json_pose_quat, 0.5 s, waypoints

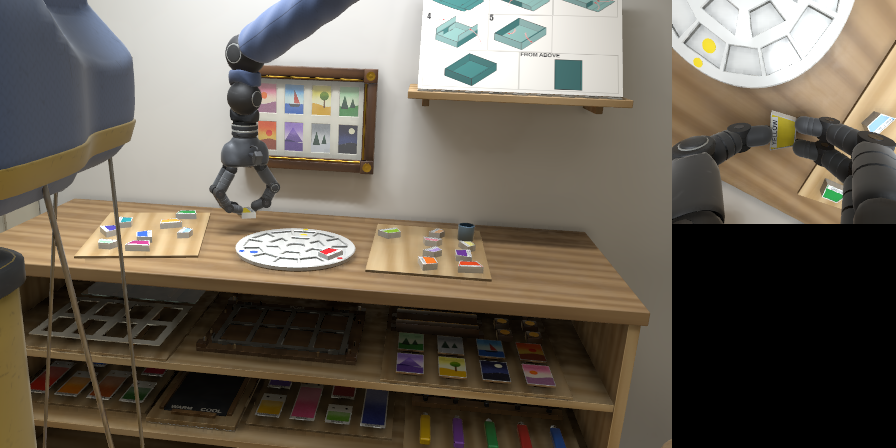R 742 -178 851, 1 0 -100, -55 83 0, 24, tips 0 -25 159, 15 22 160, -15 22 160. Base. Camera -689 -570 1263, 95 12 -29, 13 -99 3
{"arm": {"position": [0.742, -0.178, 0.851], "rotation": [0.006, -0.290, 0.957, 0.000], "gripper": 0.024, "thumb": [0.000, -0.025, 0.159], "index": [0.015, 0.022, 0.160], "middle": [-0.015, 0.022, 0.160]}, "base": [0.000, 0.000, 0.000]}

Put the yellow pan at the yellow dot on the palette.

{"arm": {"position": [0.721, -0.296, 0.848], "rotation": [0.004, -0.647, 0.763, -0.002], "gripper": 0.009, "thumb": [0.000, -0.019, 0.156], "index": [0.015, 0.017, 0.158], "middle": [-0.015, 0.018, 0.158]}}
